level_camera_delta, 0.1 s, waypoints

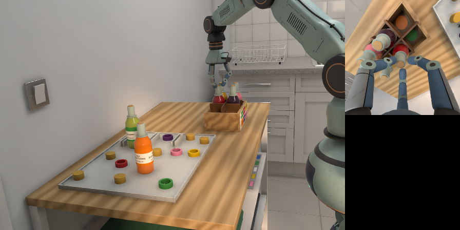R 173 295 1452, 0 100 -2, -100 0 5, 27, tips 0 -23 145, 18 11 146, -18 11 146. Base. Camera 478, -2 28 96, 100 8 0

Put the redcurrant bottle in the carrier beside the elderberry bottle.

R488488483500500500507t500497501i505502500m495502500 B501501500
